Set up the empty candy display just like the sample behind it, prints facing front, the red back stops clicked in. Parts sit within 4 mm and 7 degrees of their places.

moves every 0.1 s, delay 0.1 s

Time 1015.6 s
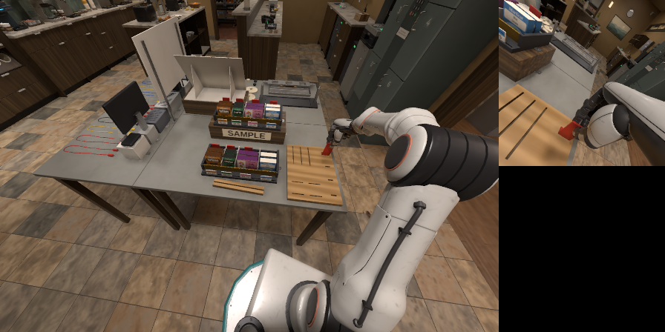C550 R609652418501600507514493599002t521553677i534576679m509576679r486557593l469555585e568549295

Rt501513496i498495498m499496497r500500496l501501496
Rt502516495i498494498m500493497
Rr500500496l501501496
R500498499i498492497m499492497r500500496l501501497
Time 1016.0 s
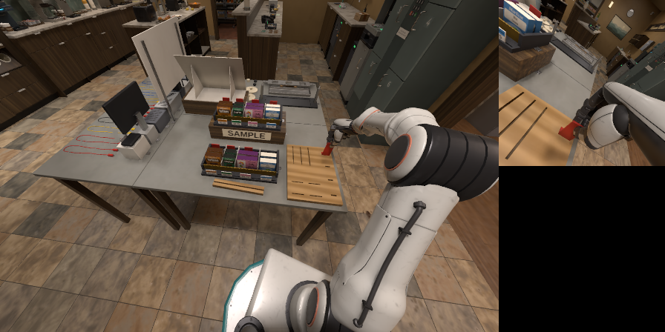C550 R609652418501600507514493599000t521555676i533576678m509577678r486557589l470556580e568549295

R500491499r500501496l501501497
R498482499r500501496l500501497
R489475498r500501496l500501497
R477474496
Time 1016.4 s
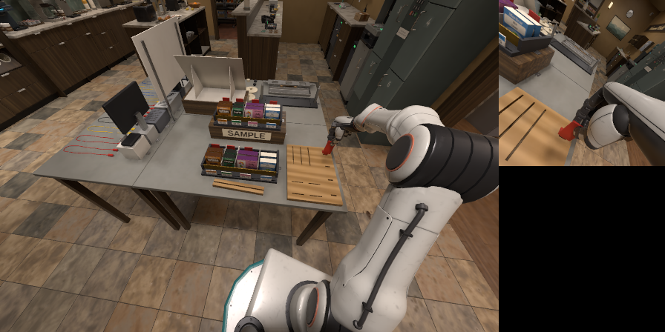C550 R607646418501600507514493599000t521555676i533576678m508576678r486558584l470558576e567546292

R463479495i499492497r499501496l500501497
R452485495
R447491495
R447493494t501514495r500502498l500501498
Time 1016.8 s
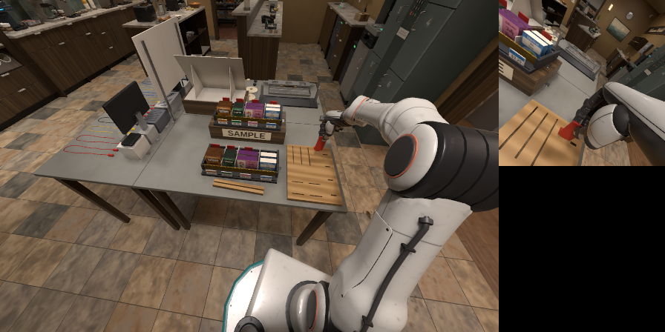C550 R588639416502600508514492599000t521555676i534576678m508576678r486559581l469559573e558541286

R447494493
R448494494
R447494494499500501500
R447494494
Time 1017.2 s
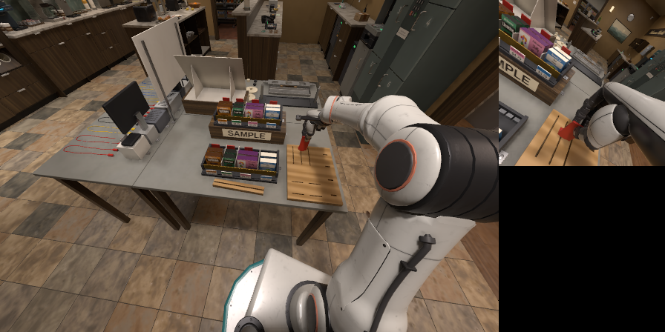C550 R565637414502600507514492599000t521555676i534576678m508576678r486561579l469560572e550537281

R447495494
R448496494
R448498494
R449499494499500500500
